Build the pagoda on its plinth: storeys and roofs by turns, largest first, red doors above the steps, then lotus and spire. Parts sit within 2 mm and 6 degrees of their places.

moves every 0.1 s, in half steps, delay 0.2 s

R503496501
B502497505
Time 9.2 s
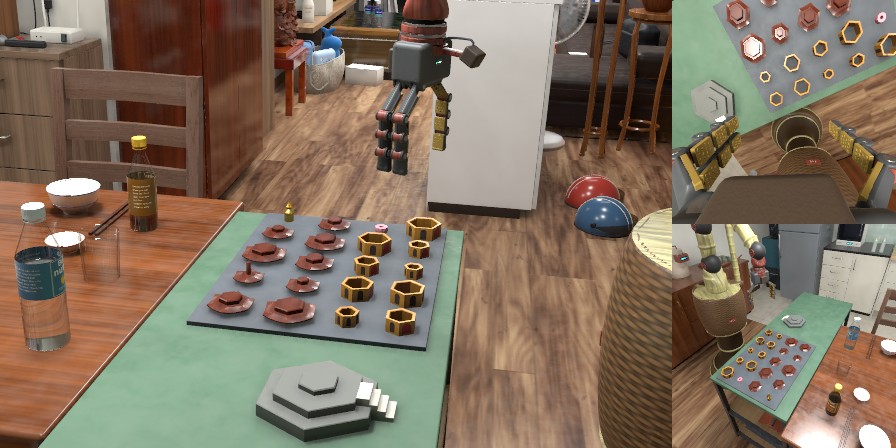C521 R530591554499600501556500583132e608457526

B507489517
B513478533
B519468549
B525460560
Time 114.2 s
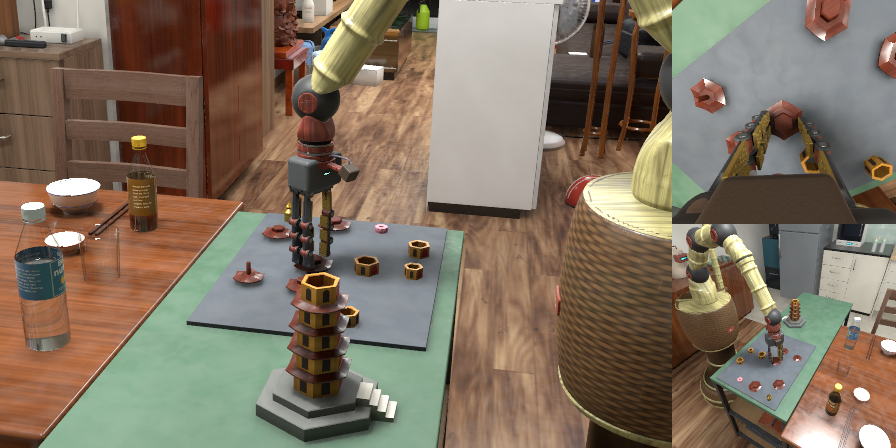C521 R491650604499600500565500576045e555499583

hold
hold
hold
R502496499500500500492
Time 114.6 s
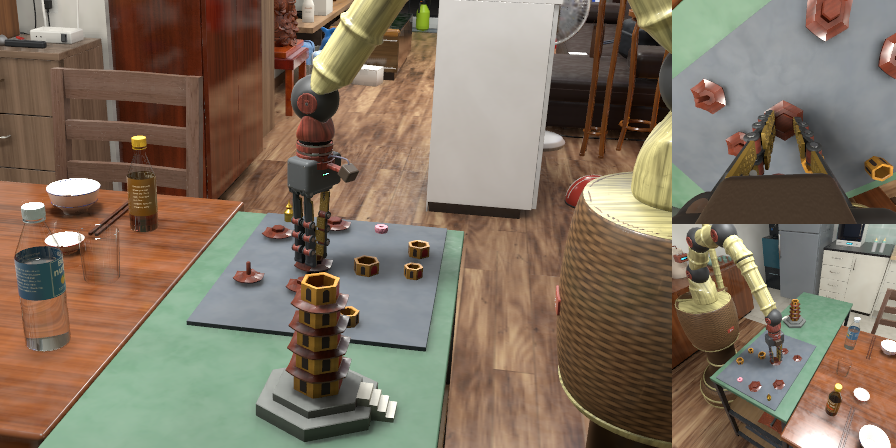C521 R491650604499600500565500576029e555499583

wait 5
R503486501
R504472498
R503458486
R503452466
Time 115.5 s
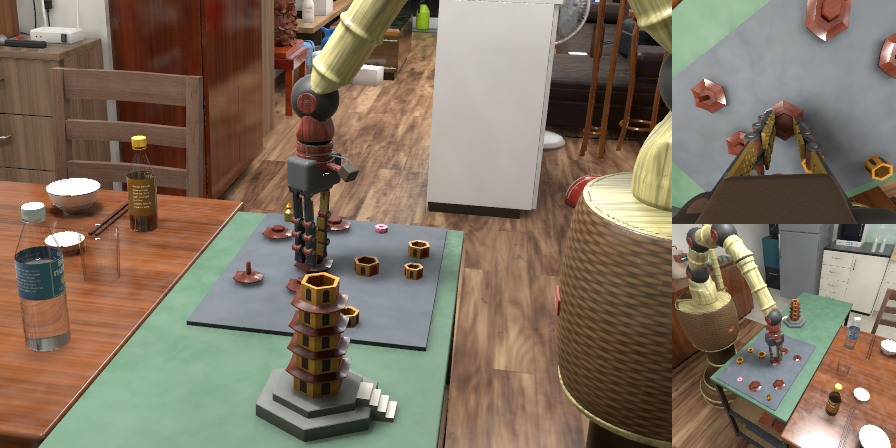C521 R491649604500600500565500576029e555498583

R502446440
R504444420
R506446408
R505450406
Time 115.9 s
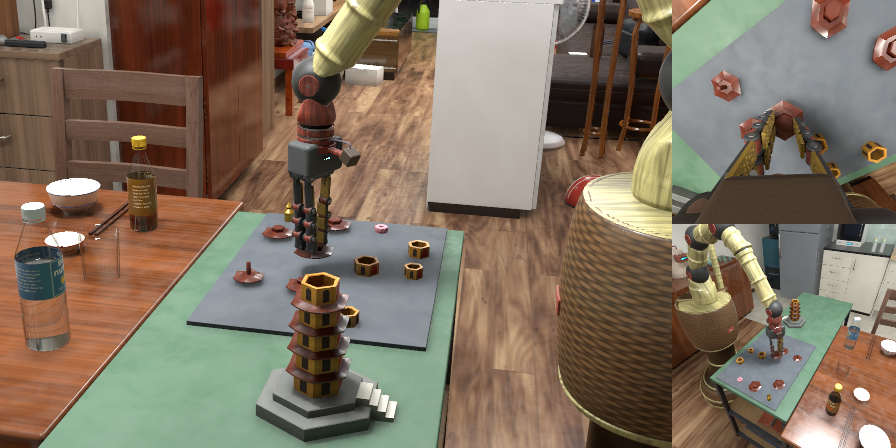C521 R491640597499600501565500576029e559491578

R504454404
R506456404
R506456404
R506456404497502499500
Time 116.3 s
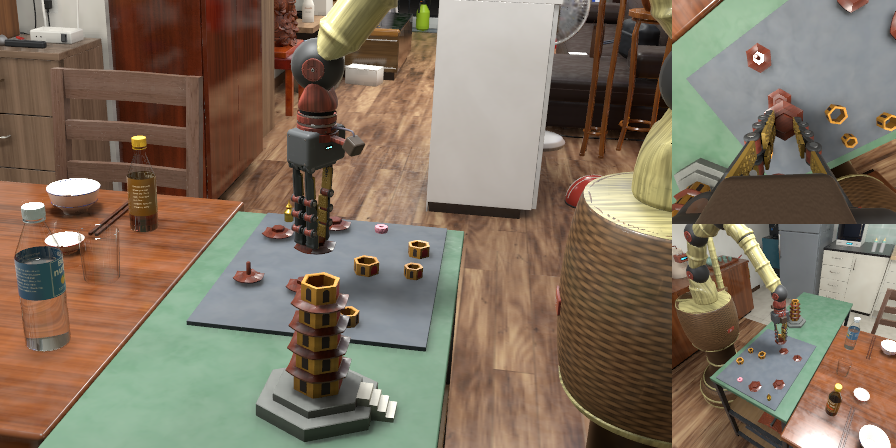C521 R492630577499600501565500576029e564483566

R504456404
R504458404
R506458404
R506458404
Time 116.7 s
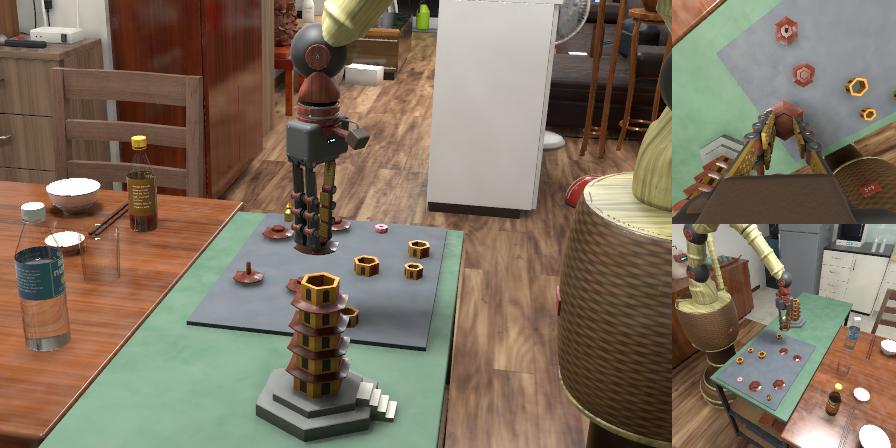C521 R493622559499600501565500576029e569478556

R506456404
R504456404
R506458404
R505460402
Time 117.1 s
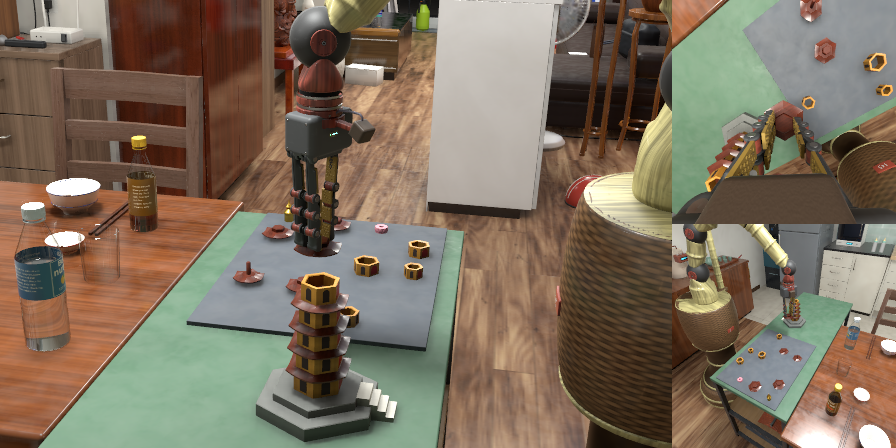C521 R494613535499600501565500576029e573474547

R505460402
R503464403
R505472411
R504480424
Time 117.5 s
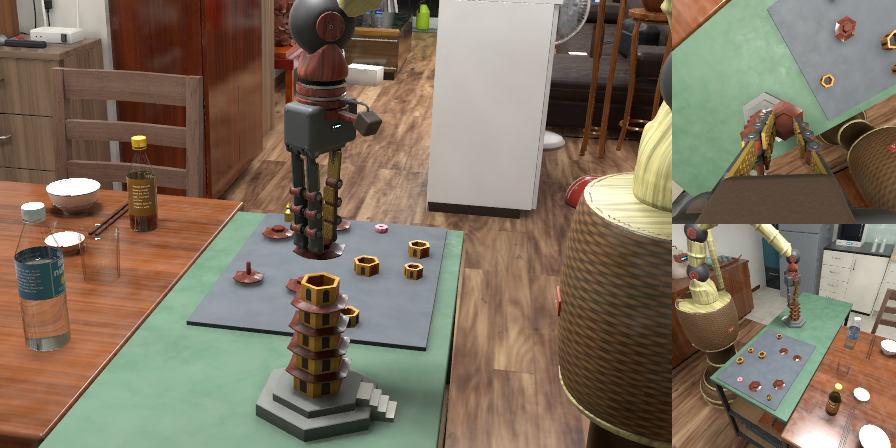C521 R494604514499600500565500576029e576472538

R504492448
R504502470
hold
hold
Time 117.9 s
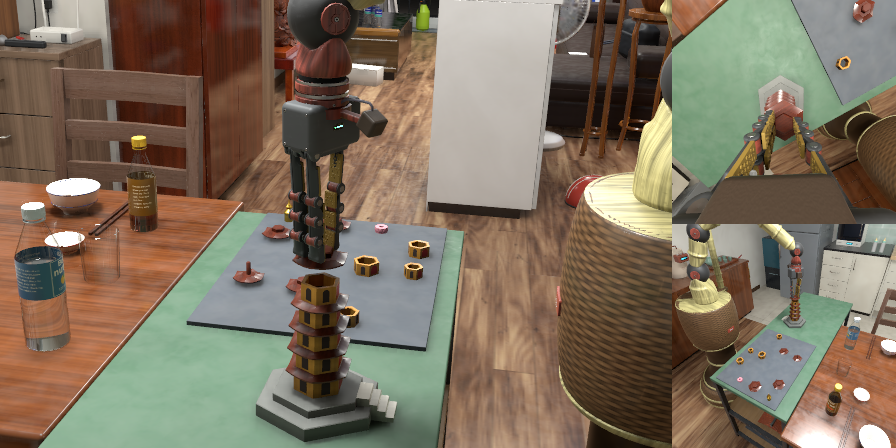C521 R495601497499600500565500576029e577473531

hold
R503496501
hold
hold
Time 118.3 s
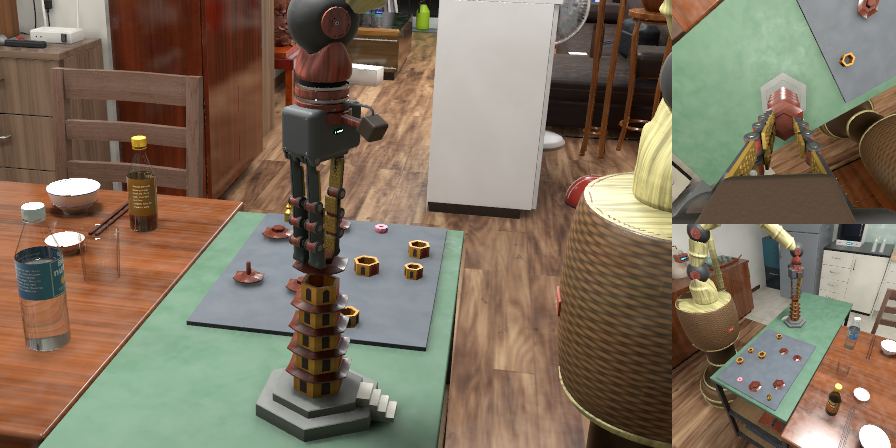C521 R495602496499600499565501576029e576473531

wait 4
R503496503
hold
hold
hold
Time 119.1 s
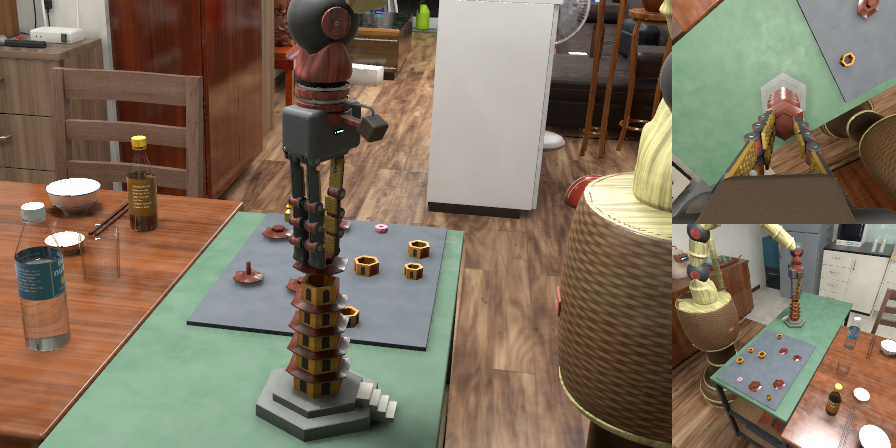C521 R495602496499600500565501576029e576473531

R503508501
R503520501
R503520501
R503510501
R503504501
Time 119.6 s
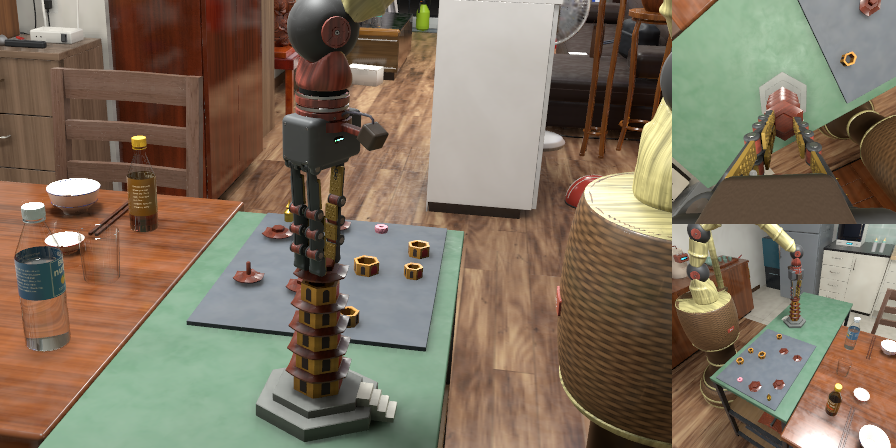C521 R495605496500600500565500576029e575474530

R503502503501500502500
R501500502
R503500501500500500510
R503500501
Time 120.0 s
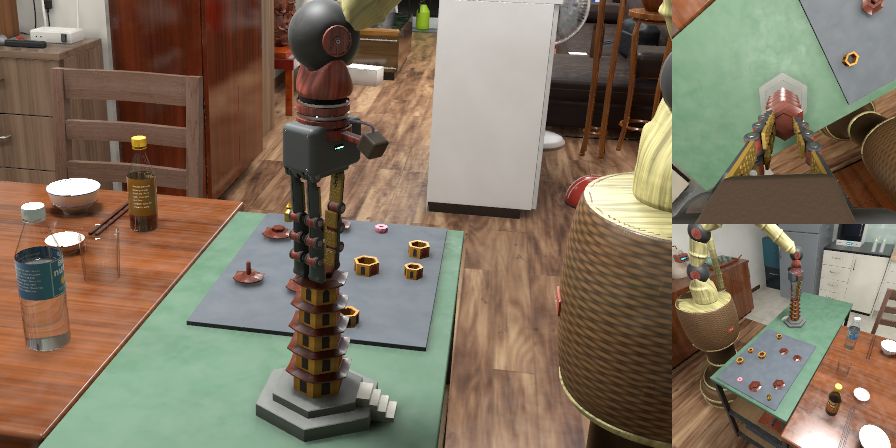C521 R495606496499600500565501576029e574475530

hold
hold
hold
hold
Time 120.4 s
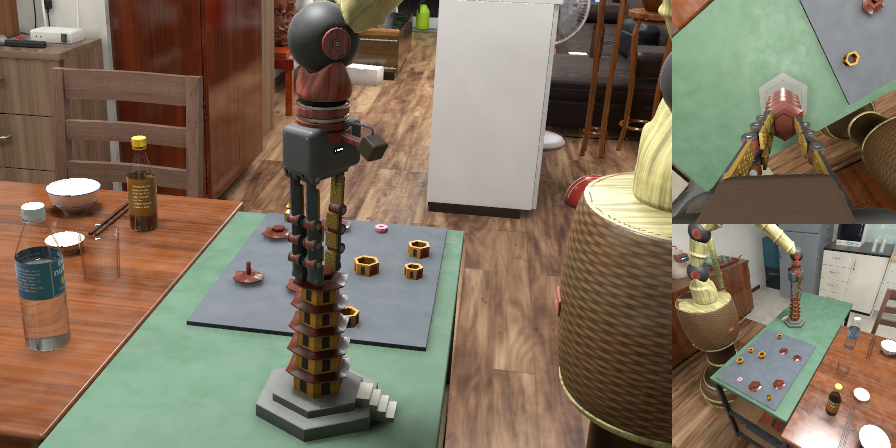C521 R495607496499600500565500576038e574475530

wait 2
R503486501
R502474506
R507466521
R511470541500504500518
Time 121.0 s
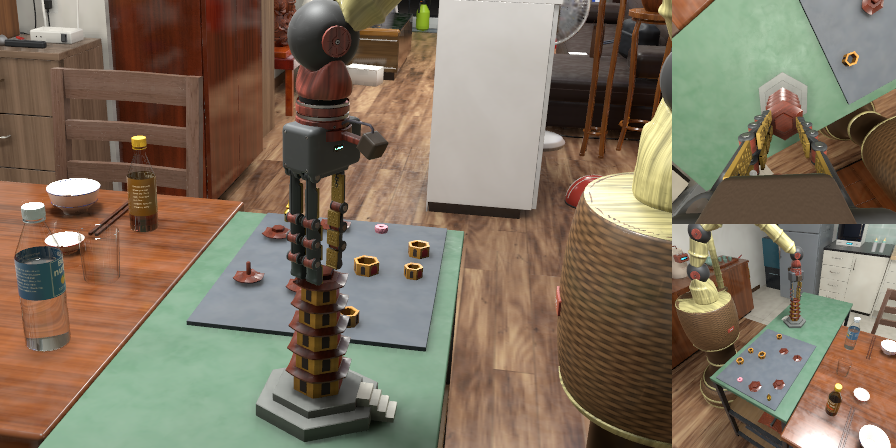C521 R495606496499600500565500576039e574475530

R514482568500508500500
R518498591500512500500
R520514600500518500500
R522522600500520500500
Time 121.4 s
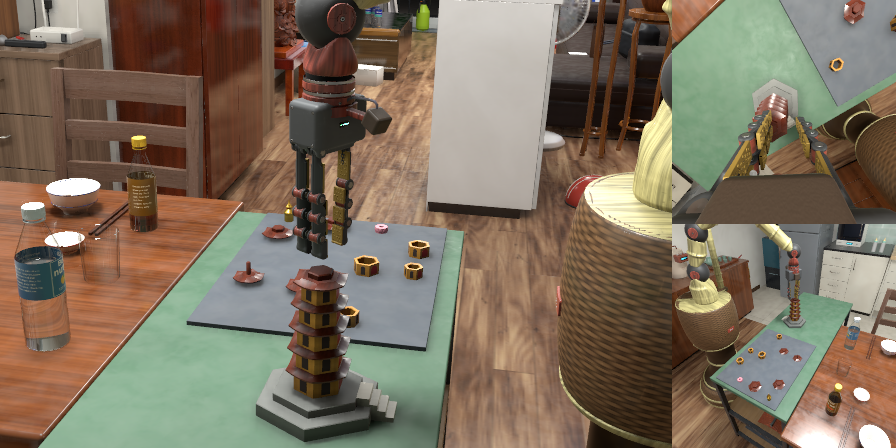C521 R497602506499600500568501573039e578471535

R523528597502520499500
R521530598502520499500
R521532598502520499500
R521532598500520500500
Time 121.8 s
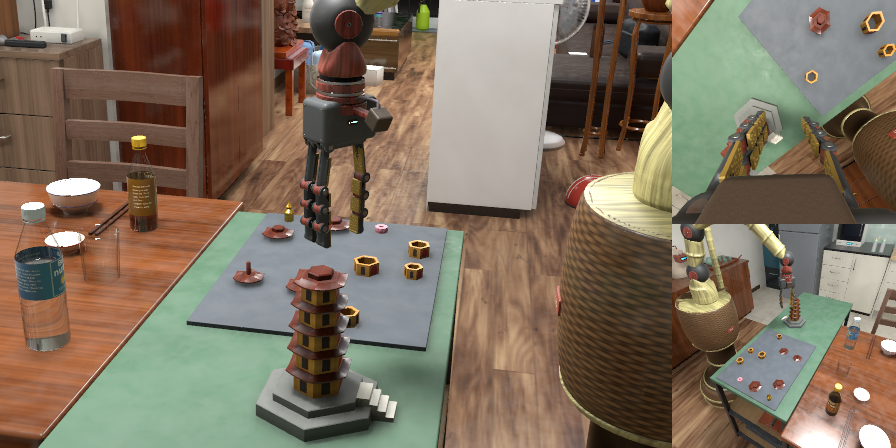C521 R501606525499600499577501564057e580470543

R521532598501520502500
R523534597502520499500
R522534595502520499500
R520536596502520499500
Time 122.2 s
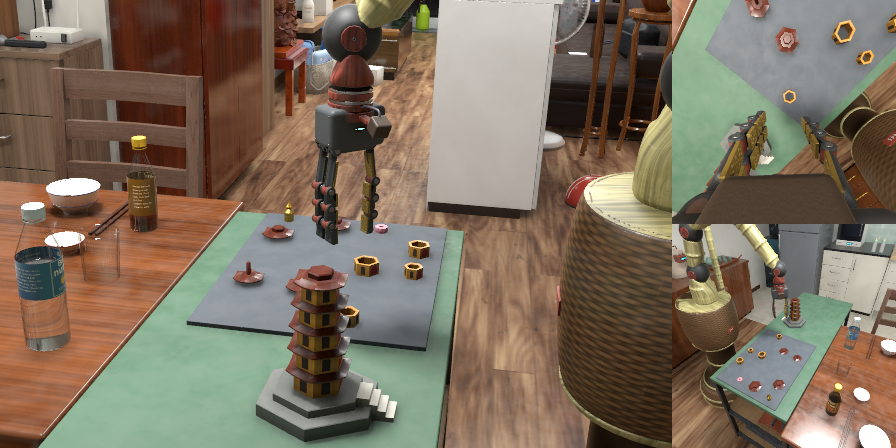C521 R505615548499600499586501550057e580470552

R521536598502520499500
R520534596503522501500
R520536596503522501500
R520538596503520501500
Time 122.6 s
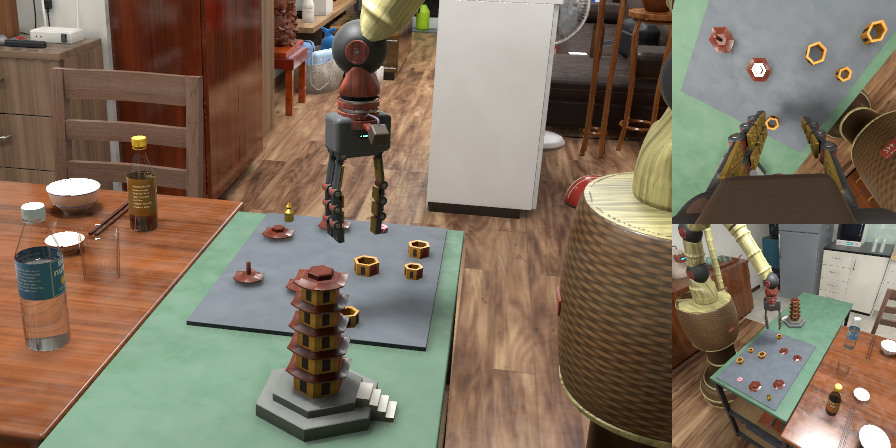C521 R509623569500600499593500537057e577473561

R519540594502518499500
R518540592502518499500
R516542582503514501500
R514540568503508501500
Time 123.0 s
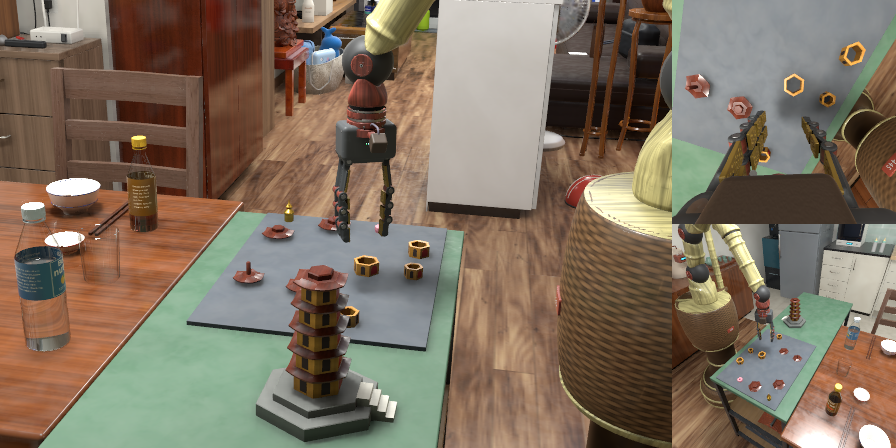C521 R512630586500600499597500524057e574478571

R510532544
R505520522
R501510508
R501500502
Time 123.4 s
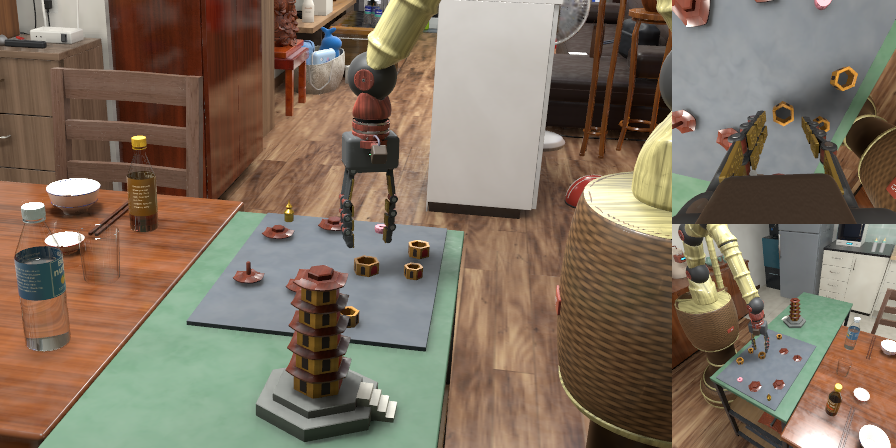C521 R515640601500600499598500517057e571483580

hold
hold
hold
hold
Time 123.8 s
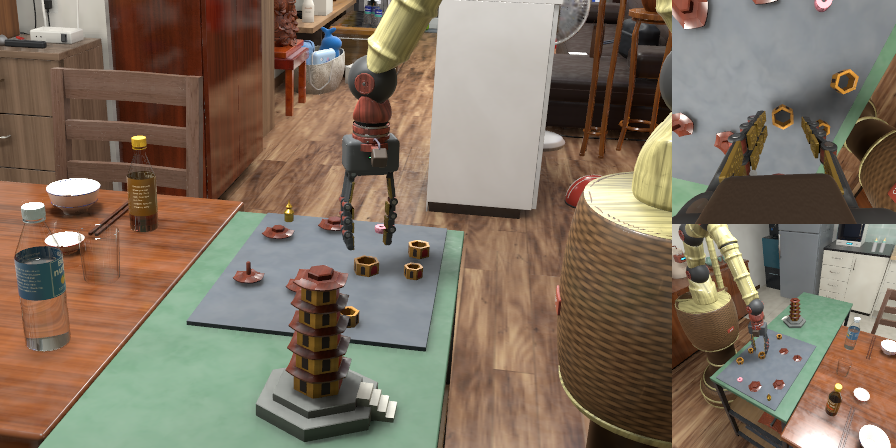C521 R515641602500600500598500518057e570484581

R499498498
hold
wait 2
R501508497
R500522496
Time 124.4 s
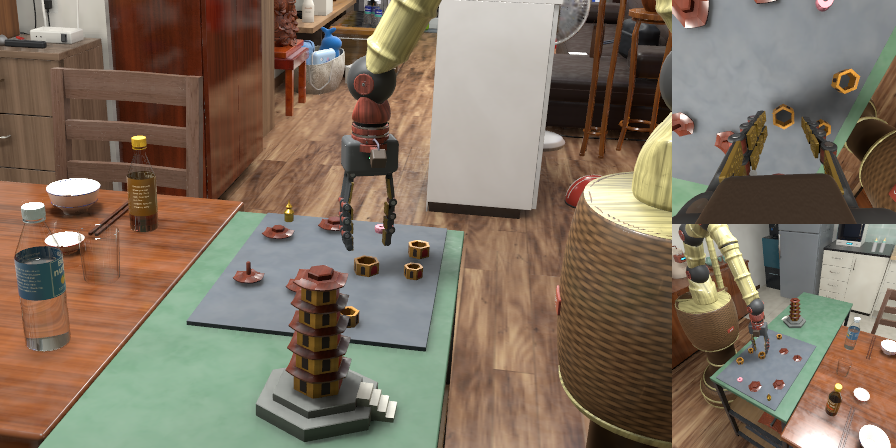C521 R515641602500600500598500518057e570484581

R502536495
R503540497501500502476
R504532498
R502520499
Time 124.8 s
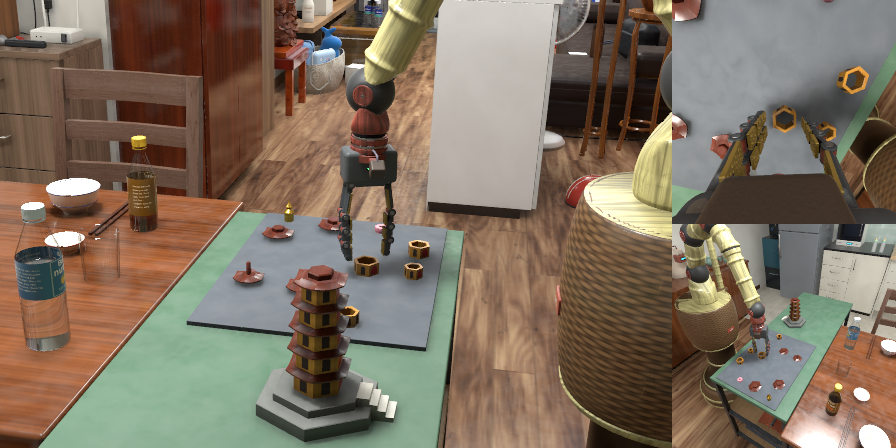C521 R515647601500600500598500518057e567487581

hold
R502500499
hold
hold
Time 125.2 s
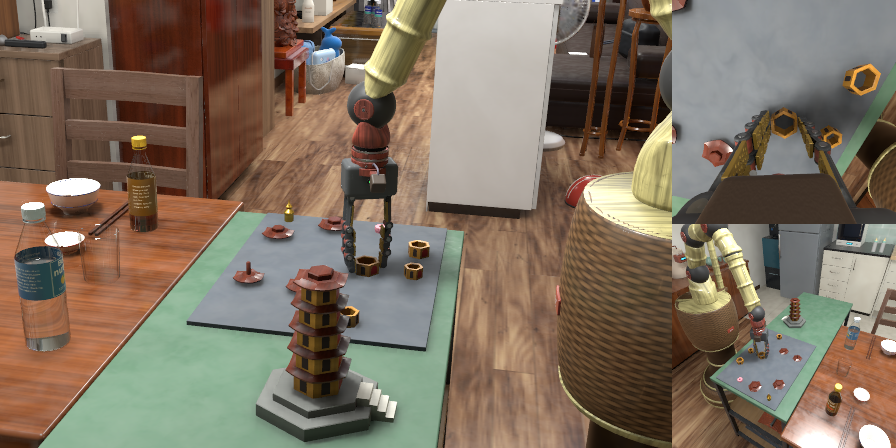C521 R515651601500600500598500518042e565491582

hold
R501498502500500500492
hold
hold
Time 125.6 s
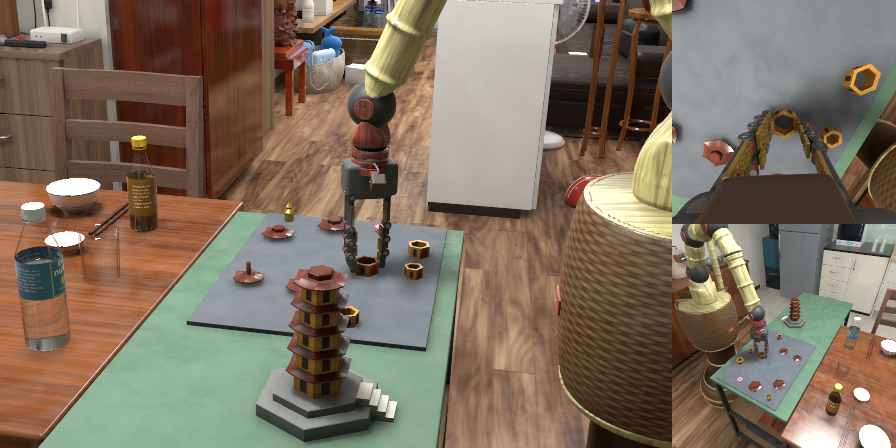C521 R515651601499600500598500518040e565491582

R502498499
R502496499
R502486499
R500474496
R497462477
R494454457500498500500
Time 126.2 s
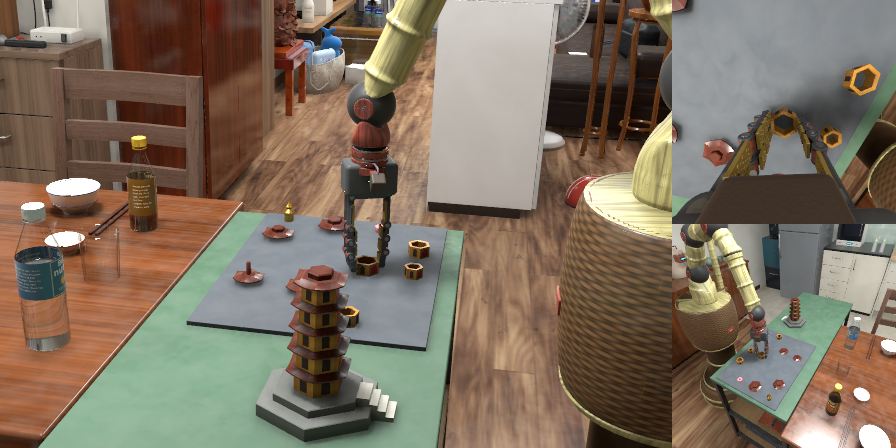C521 R515651601500600500598500518040e565490582

R490448432500492500500
R486444417500486500500
R485444411499482498500
R484444409497480499500
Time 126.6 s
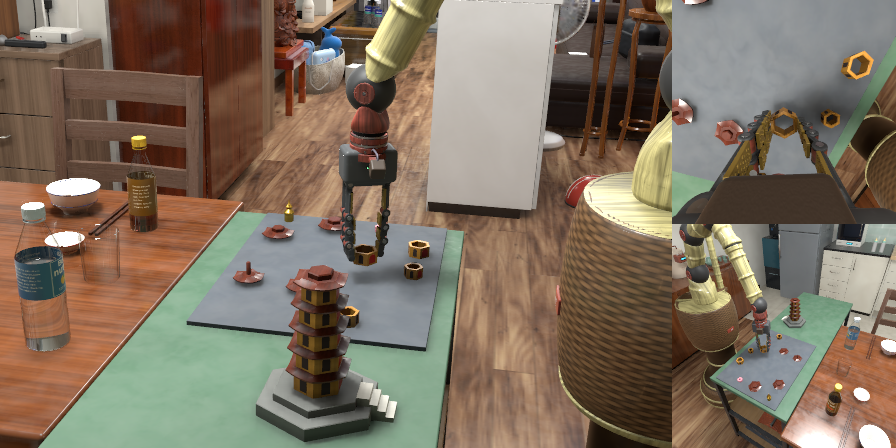C521 R513641592499600501598501520040e569484576

R483446407497478499500
R485448406498478501500
R486450408497480499500
R484448409497480499500
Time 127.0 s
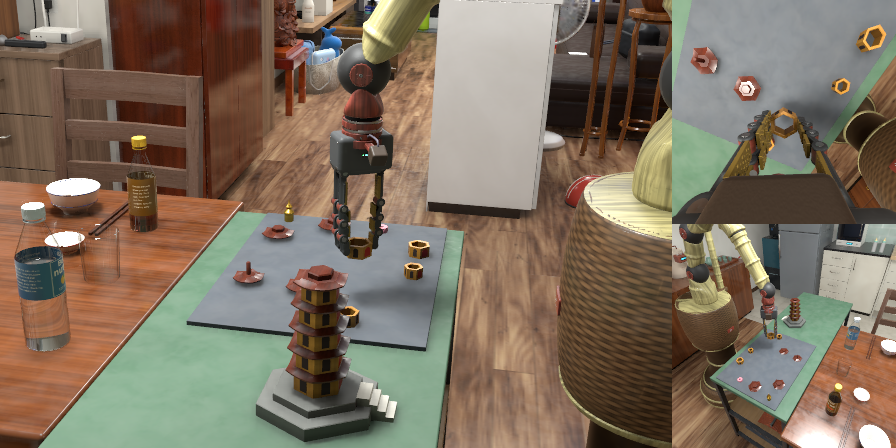C521 R509630573499600501594501534040e573477564

R483448407497478499500
R483448407498478501500
R483448407498480501500
R483448407497480499500
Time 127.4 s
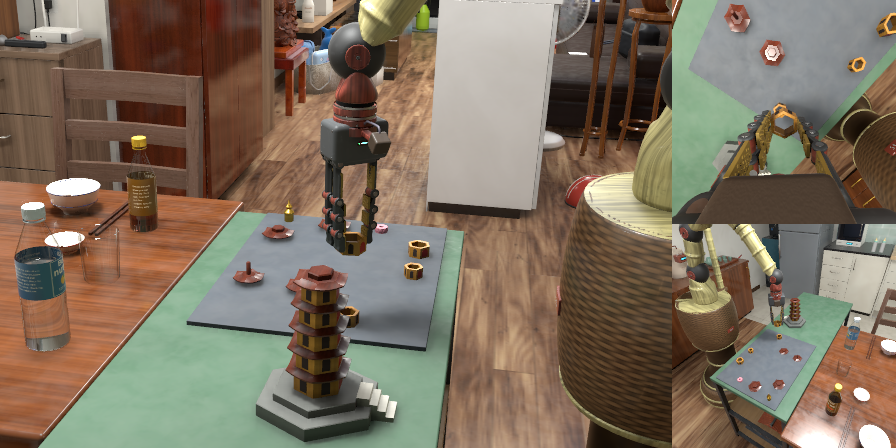C521 R506620552499600501588500548040e577473554

R483448407497480499500
R482448408497480499500
R483450407497478499500
R483452407498478501500
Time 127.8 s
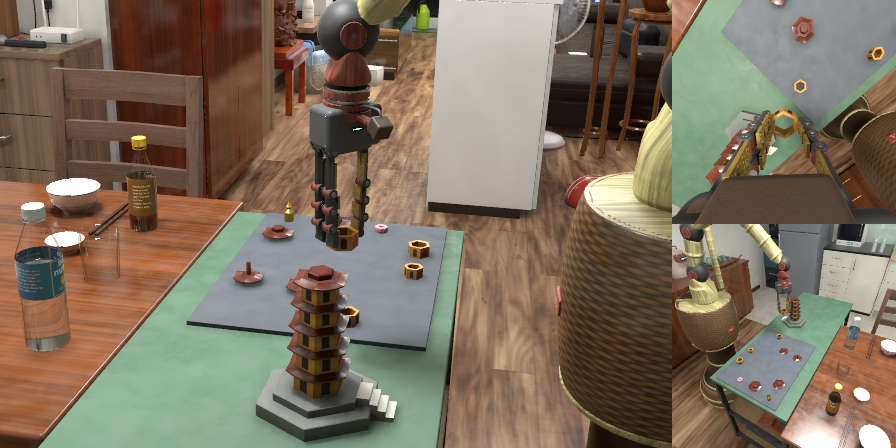C521 R502609532499600501580500560040e580470546

R484456404498480501500
R484462404498482501500
R485474415497488499500
R487488429497494499500
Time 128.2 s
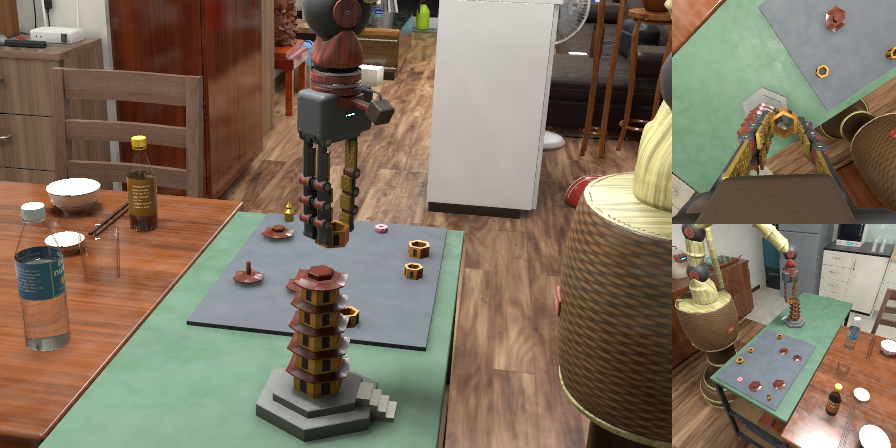C521 R499601514499600501571500570040e581469538

R492504457
R498514481
R502508495
hold
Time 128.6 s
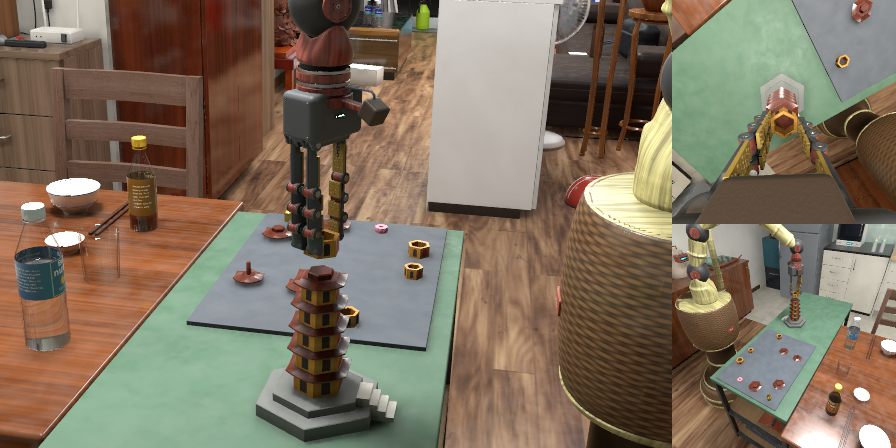C521 R495597497500600500565500576040e578472531

R503496501
hold
hold
hold
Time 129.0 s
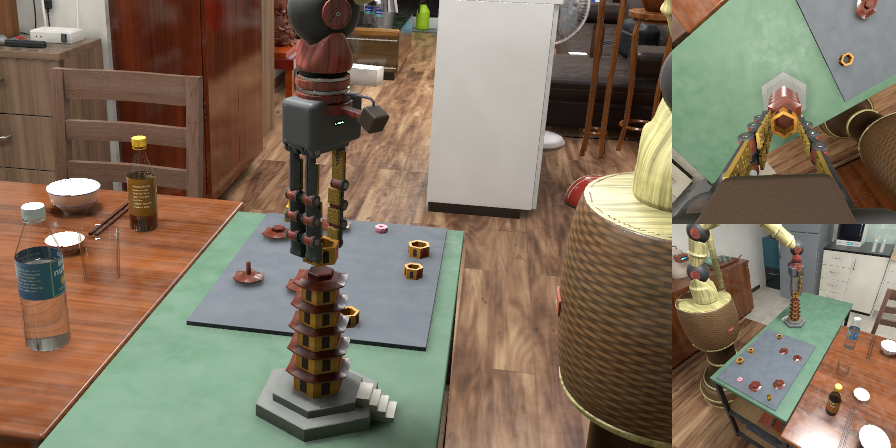C521 R495599495499600499566501576040e577472531

hold
hold
R503496503
R504496505
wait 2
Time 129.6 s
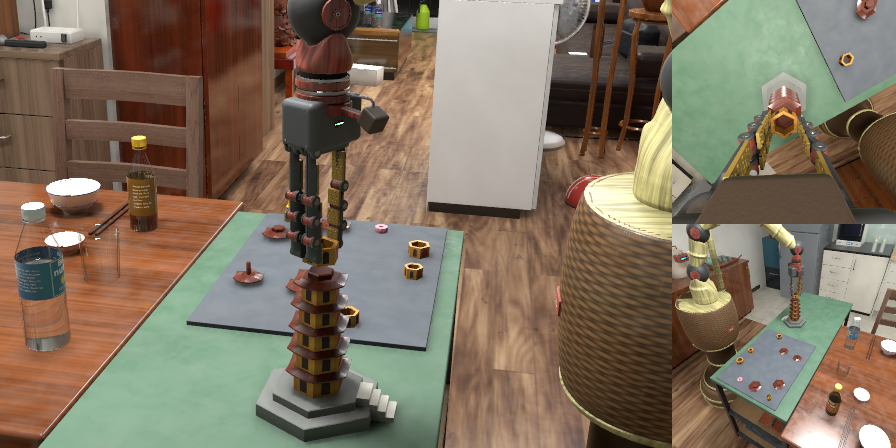C521 R495599495499600499565501576040e577472531

hold
R503508501
R505518502
R505520502
R503512501501500502500
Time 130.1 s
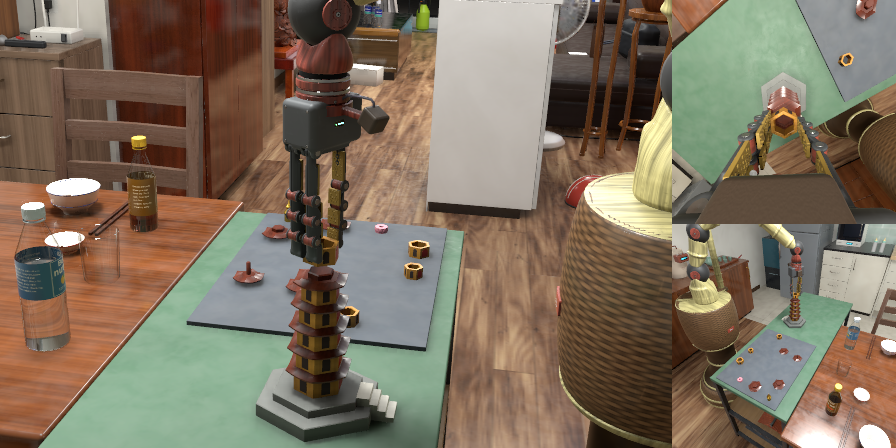C521 R495599496499600499566501576040e577473531

R501506502
R501504502
R501504502
R503502501500500500510
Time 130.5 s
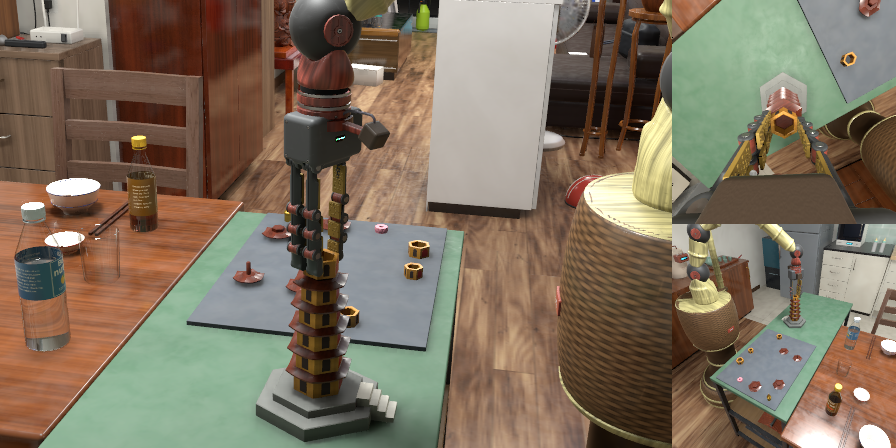C521 R495604496499600500565501576040e576474530

hold
R503498501
hold
hold
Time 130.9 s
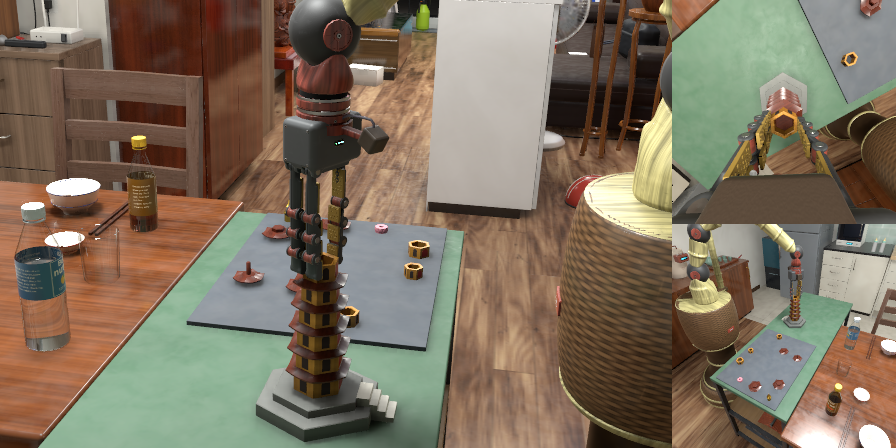C521 R495605496499600500565501576041e575475530

hold
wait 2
R503484501
R502472506
R502462521
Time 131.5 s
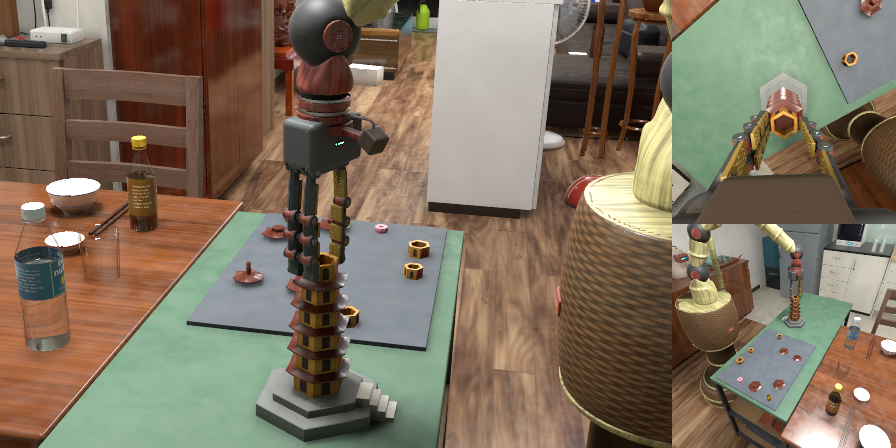C521 R495605496499600500565501576050e575475530

R505464541500500500492
R506472569
R506484593
R507498606
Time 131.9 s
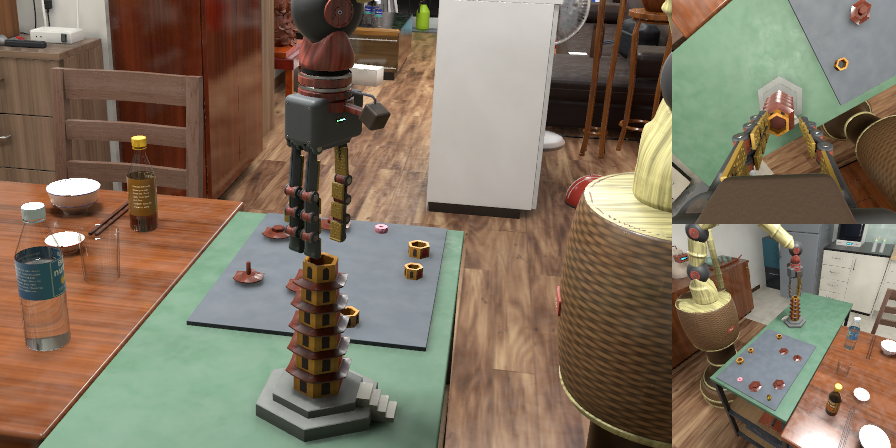C521 R495598501499600500565501576050e578471533

R506504609500502500500
R505512607
R507516606
R509522605
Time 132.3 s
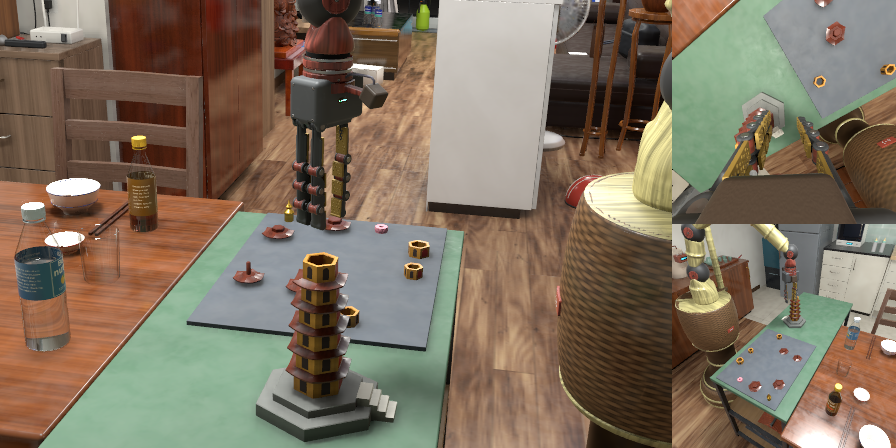C521 R496598524499600499566502575042e581468542

R507522606502502499500
R507524606
R504524605
R506526604
